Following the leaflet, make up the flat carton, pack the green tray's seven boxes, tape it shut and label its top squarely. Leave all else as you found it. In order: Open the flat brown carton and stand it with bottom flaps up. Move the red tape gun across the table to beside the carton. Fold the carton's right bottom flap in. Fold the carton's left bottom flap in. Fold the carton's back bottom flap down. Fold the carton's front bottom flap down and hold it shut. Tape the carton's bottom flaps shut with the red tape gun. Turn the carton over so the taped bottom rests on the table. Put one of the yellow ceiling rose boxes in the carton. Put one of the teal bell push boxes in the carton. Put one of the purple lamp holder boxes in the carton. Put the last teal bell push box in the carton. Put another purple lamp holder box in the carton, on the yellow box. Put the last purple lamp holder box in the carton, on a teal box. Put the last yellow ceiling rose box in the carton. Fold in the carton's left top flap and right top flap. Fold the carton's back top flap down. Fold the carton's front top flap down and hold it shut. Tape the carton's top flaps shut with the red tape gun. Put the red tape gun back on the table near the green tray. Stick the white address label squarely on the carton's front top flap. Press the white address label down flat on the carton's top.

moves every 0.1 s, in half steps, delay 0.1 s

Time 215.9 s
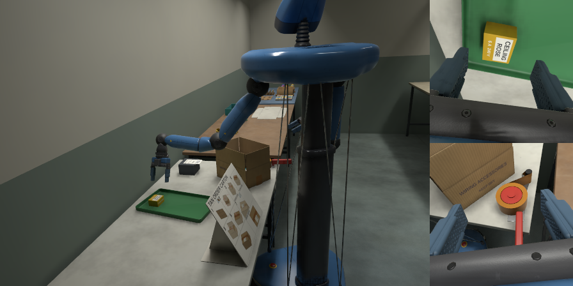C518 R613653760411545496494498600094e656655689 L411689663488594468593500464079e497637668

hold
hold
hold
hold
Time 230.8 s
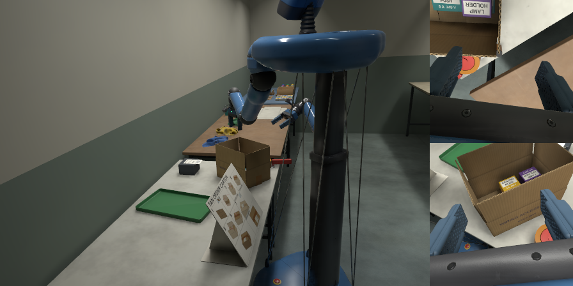C518 R582635729417545468463497593094e645639675 L520645756500600503446497584093e538607680

B476506542
B485504527
L499502504 B494502512
hold
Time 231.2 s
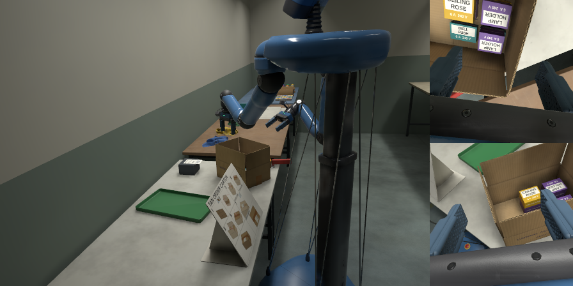C518 R576635718420545461455497589094e643639671 L511645740499600503438497579093e536608666

hold
hold
hold
hold
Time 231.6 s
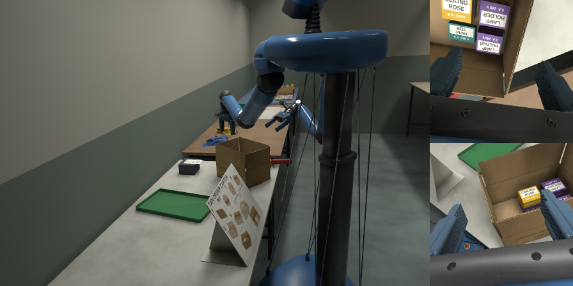C518 R576636720420545461455498589094e643639671 L511646742499600502438498579093e536607667

hold
hold
hold
hold
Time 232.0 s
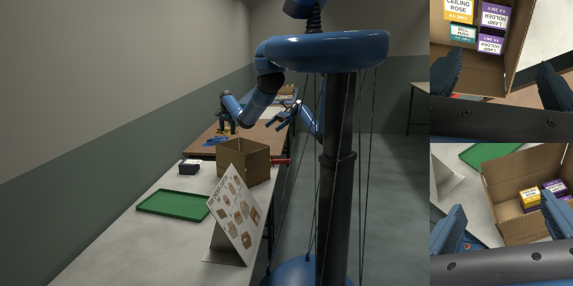C518 R576636719420545461455498589094e643639671 L511645741499600502438498579093e536607666

R490516482521486498500 L499504501
R480530463542472494500 L499508499
R479534456549466493500 L500510497
R480534458549466493500 L500510497
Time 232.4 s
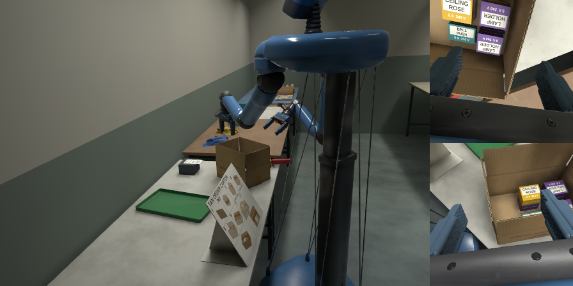C518 R572641713428558461440478577094e643639669 L511647741499600502438498579093e536608666

R481532459548464494500 L499510499499500499500
R484532462547464493482 L499510501
R484532465547464493500 L500510503
R486530466545462494500 L500510500
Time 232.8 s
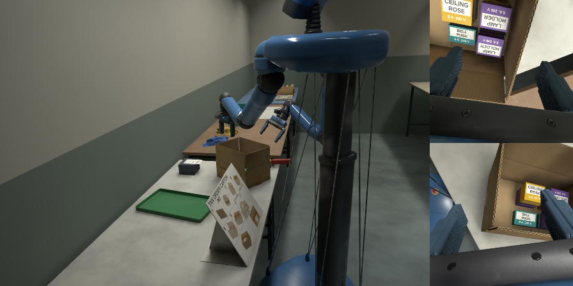C518 R568648705442575467421459546094e645639666 L511649741500600502438499579093e536608666

R487528465545462494500 L499510499
R487528465545462494500 L499508499499500501500
R487526468544460493500 L499508499
R487526470544460493500 L500510500499500499500
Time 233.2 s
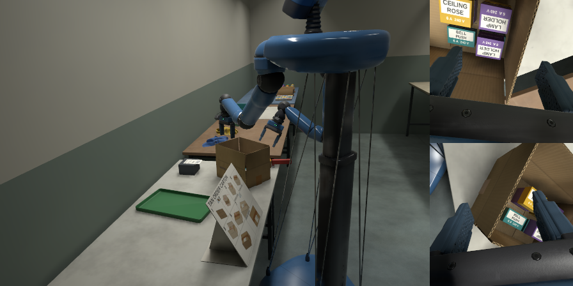C518 R565655697455587480411455505076e647639664 L510651741499600501438499579093e536608666

R486526472544462496500 L500512500
R486526472544460496500 L500508500
R486526475542462494500 L500508500
R486524477541464493500 L499508499
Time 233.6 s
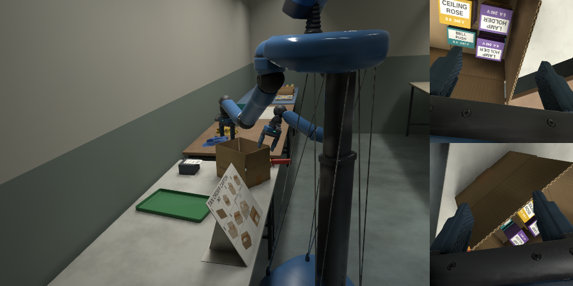C518 R562661691462593498414464465076e651639664 L510654741500600500438500579093e536608666

R486524480538466493500 L499508499
R487522485534470494500 L500508500
R491514492520482497500
R497504497506494500500
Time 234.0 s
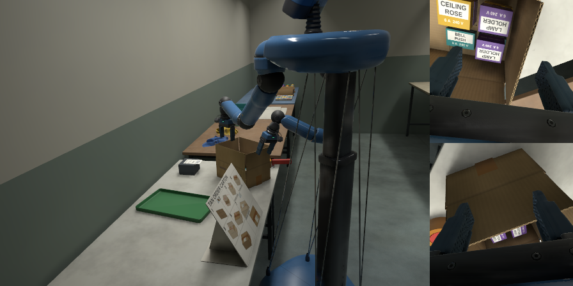C518 R559665688466593513423479440076e653639665 L510655741500600500438500579093e536608666

L500500500
hold
R499500501 L500504500
R496504504500500500500 L499526501
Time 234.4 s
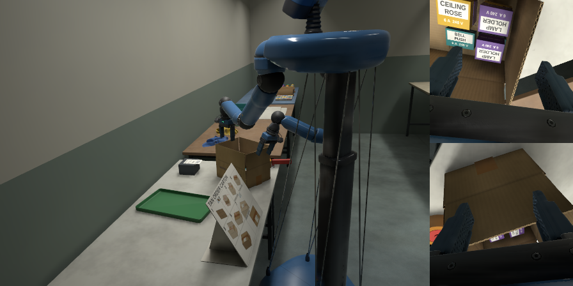C518 R559665688465593513423479440076e653639665 L510656741500600500438500579093e536608666

R492508509 L497548500
R489506514 L503548494
R485502518 L508532489
R482500521501502501500 L514516483
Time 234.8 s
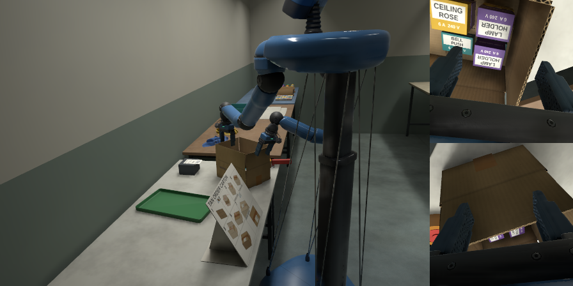C518 R557667691465593512423479440076e650639665 L511665740500600500438500579093e537610664

R482498521504506504500 L515504479
R490498513 L513498484
hold
hold
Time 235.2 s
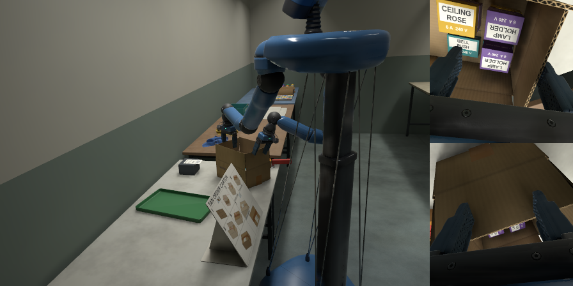C518 R554666694464592515422479441076e648639666 L513665737500600501438500579094e538613661

L500500500
R499498501 L501500499
R496498507503504500500 L506500494
R489500514504506501500 L511500486
R480502523506508503500 L518502476
R476504530509512503500 L522506472
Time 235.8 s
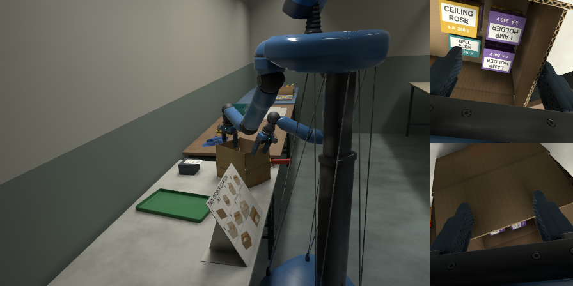C518 R552666696464591518420480443076e646639666 L514666735500600501438499579094e540616658

R476508533513512501500 L525510469
R473516533516510499500 L527514467
R470530536521506496500 L525520469
R472544537527500493500 L522524472
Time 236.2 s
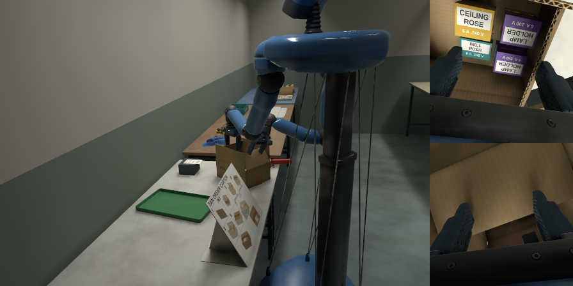C518 R547669704466589530416485447076e641639668 L519668729500600501438499579094e543622652

R479552527528492494500 L521528473
R489552514525488497500 L520532474
R500546503517488500500 L517534477
R506540497510490501500 L515536479
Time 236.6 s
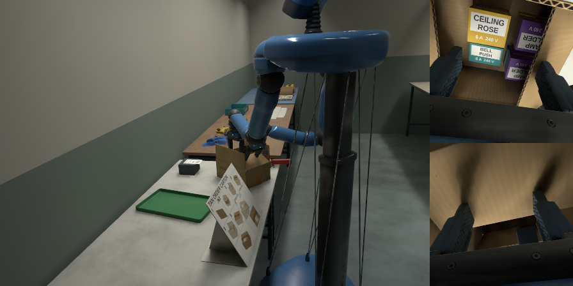C518 R543679709466583545419499441076e641639667 L523674724500600501438499579094e546626646

R507530496 L515540482
R506524494 L511544486
L507546490
R511504491497500497460 L503542494
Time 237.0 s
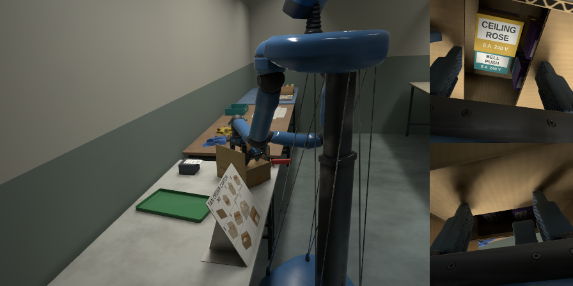C518 R543685708464581547421500438076e643639667 L526683721500600501438499579094e547628643

R547484473486500489460 L501526496
R586466453474500480460
R600452450469500480500
R602454460467500482460
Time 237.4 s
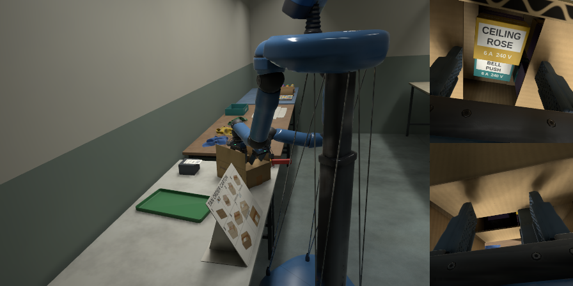C518 R555680702471589536421500438054e651639665 L526687720500600501438499579093e547628643

R596460491466498492460
R586466524466496503464
R575472543468496510500
R564476555472496514500
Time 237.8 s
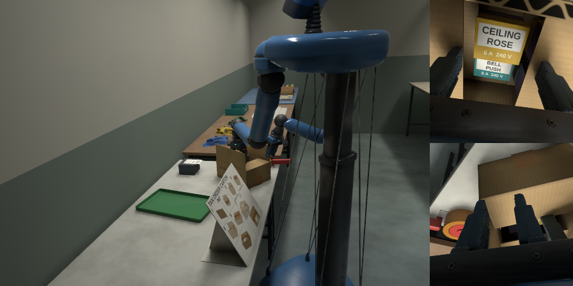C518 R575672702473595513423486438019e659638658 L526687720500600501438499579093e547628643

R541480563475498517500
R515482571476498516500
R479486578479498513500
R445490584482498510500
